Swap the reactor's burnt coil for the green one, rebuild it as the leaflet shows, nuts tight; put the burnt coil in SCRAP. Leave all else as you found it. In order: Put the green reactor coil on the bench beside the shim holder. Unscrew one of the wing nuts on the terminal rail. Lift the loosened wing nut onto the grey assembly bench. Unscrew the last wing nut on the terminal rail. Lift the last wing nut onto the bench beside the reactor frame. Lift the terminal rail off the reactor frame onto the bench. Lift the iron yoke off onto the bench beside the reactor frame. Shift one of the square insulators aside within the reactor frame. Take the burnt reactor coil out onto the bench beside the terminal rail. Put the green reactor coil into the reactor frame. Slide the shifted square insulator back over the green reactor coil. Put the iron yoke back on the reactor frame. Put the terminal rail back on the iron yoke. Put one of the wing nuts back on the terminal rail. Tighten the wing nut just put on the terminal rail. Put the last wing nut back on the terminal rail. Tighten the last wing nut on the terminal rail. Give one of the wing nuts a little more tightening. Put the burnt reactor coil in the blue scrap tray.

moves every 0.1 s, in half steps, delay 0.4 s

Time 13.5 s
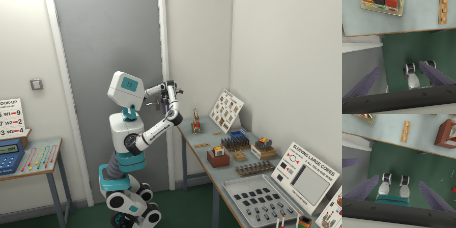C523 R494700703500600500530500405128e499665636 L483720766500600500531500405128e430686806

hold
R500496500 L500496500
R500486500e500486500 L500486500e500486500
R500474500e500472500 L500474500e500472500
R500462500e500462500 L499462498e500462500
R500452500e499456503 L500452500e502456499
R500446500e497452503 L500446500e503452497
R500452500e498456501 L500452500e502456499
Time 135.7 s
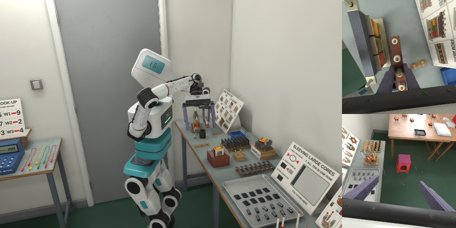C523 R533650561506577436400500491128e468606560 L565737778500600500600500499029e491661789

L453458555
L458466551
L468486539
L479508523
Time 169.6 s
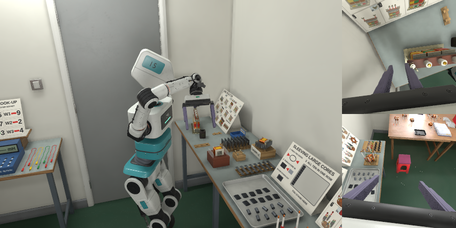C523 R533650561506577436400500491128e468606560 L547727831500600500499500400038e485660789

L474500474
L461500488
L454500499
L455500507
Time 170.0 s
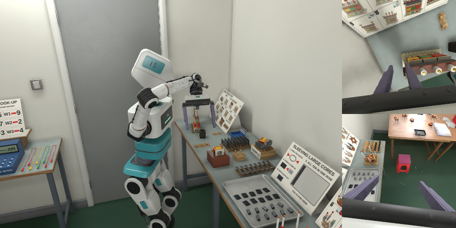C523 R533650561506577436400500491128e468606561 L552727825500600501499501400037e486659789

L468500521
L485500532
L498500538
L511500539
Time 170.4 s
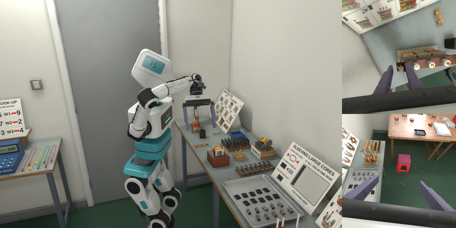C523 R533650561506577436400500491128e468606560 L545727822500600500499500400038e478658788

L528500528
L539500511
L543500500
L543500494
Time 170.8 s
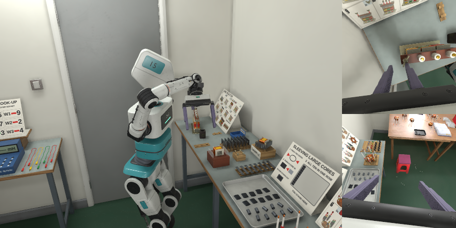C523 R533650561506577436400500491128e468606560 L541727827500600499499499400039e477658788

L532502479
L517500467
L502500462
L493498462
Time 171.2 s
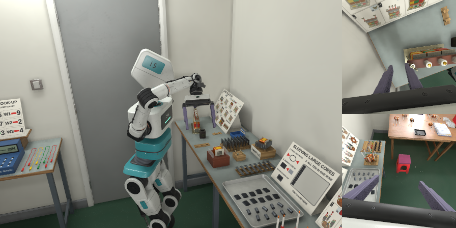C523 R533650561506577436400500491128e468606560 L548727831500600500499500400038e485659789

L493490471
L497484486
L501488497
hold
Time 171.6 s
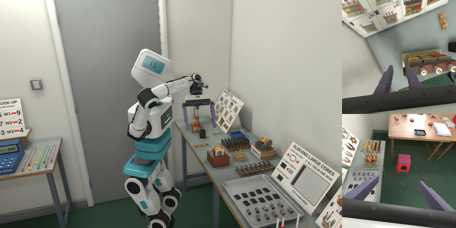C523 R533650561506577436400500491128e468606561 L552727825500600501499501400037e486659789

hold
hold
L497466499500492500500e498504501
L497436499500480500500e500500500
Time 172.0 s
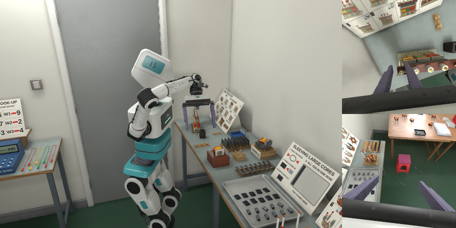C523 R533650561506577436400500491128e468606560 L551725821500600500499500400038e483658789

L496438500500456500500e499492498
L490458497501434502497
L490476497501422502500
L490490497500420500500
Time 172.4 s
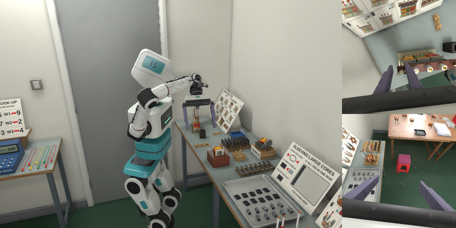C523 R533650561506577436400500491128e468606560 L551722821500600500502500400038e484658789

L490500497500420500500
L490504496500420500500
L490510496500418500500
L488518498499422498500
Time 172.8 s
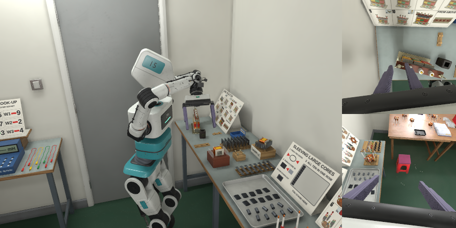C523 R533650561506577436400500491128e468606560 L550712821500600500544501410038e483656789

L493532498499436498500
L495542498498452501500
L497530499500474500500
L497510499500492500500
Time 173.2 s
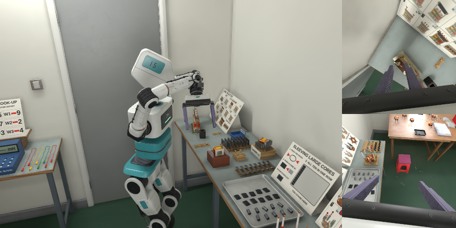C523 R533650561506577436400500491128e468606560 L547713820499600501588501452035e480655788

hold
hold
L503516501500490500500
L503530501500480500500
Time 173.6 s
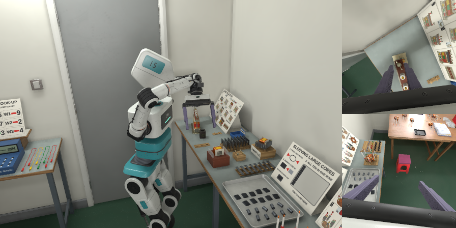C523 R533650561506577436400500491128e468606560 L546720820500600500599500487035e478655788

L501536502500482500500
L501532502500490500500
L500518500
hold
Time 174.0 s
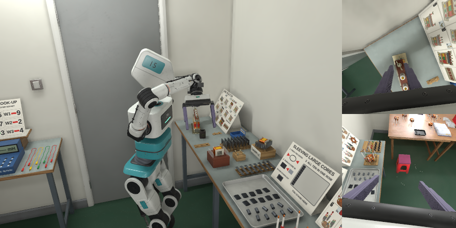C523 R533650561506577436400500491128e468606560 L546721820500600500600500490035e478656788

hold
L500500500500500500465
hold
hold
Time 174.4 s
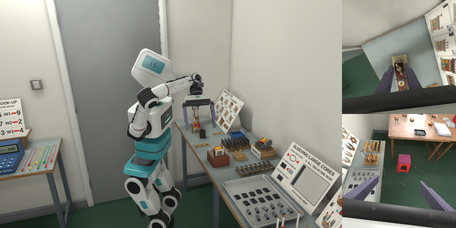C523 R533650561506577436400500491128e468606560 L546727820500600500600500499035e478656788

hold
hold
hold
hold
hold
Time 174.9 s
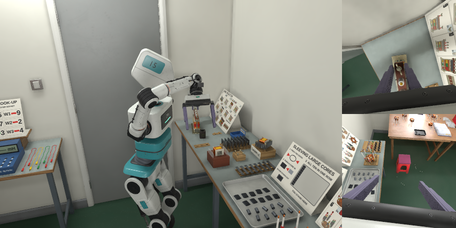C523 R533650561506577436400500491128e468606560 L546727820500600500600500499023e478656788

L500500500500536500500
L500500500500574500500
L500500500500588500500
L500500500500588500500
L500500500500588500500
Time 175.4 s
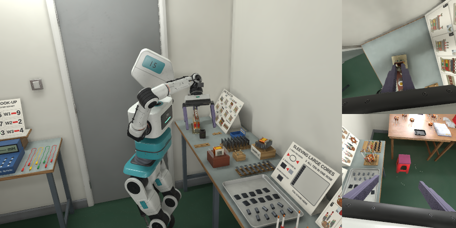C523 R533650561506577436400500491128e468606560 L546727820500600500600500496015e478656788

L500500500500588500500
L500500500500588500500e498510501
L498500501500588500500
L498500501500588500500
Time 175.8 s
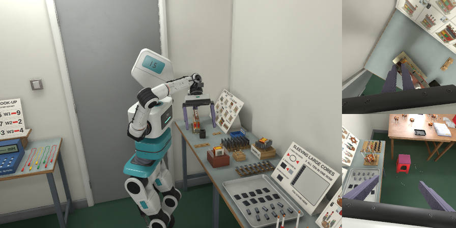C523 R533650561506577436400500491128e468606560 L546727820500600500577500436015e478657789

L498500501500588500500
L498500501498586501500
L498500501498582501500
L498500501500580500500
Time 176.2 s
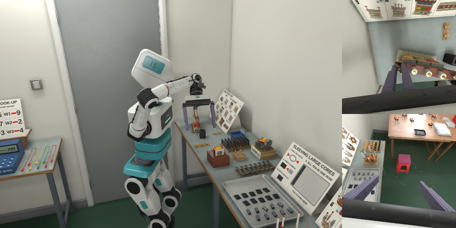C523 R533650561506577436400500491128e468606560 L546727820500600500521500402015e478659789

L500500500500580500500
L500500500500580500500
L500500500500576500500
L500500500500548500500
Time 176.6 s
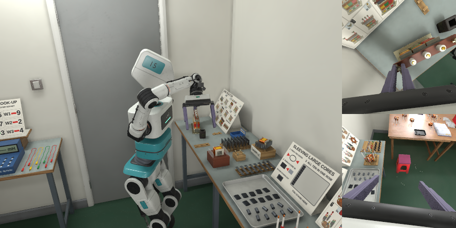C523 R533650561506577436400500491128e468606561 L546727820500600500460500409015e478659789

L500500500500518500500
hold
hold
L500500500500474500517e498508501
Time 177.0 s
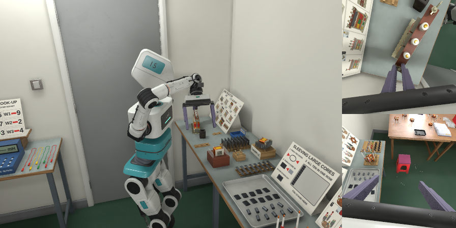C523 R533650561506577436400500491128e468606561 L546727820500600500418500443015e478660789

L500500500500452500500
L500500500500464500500
L500500500500486500500
hold
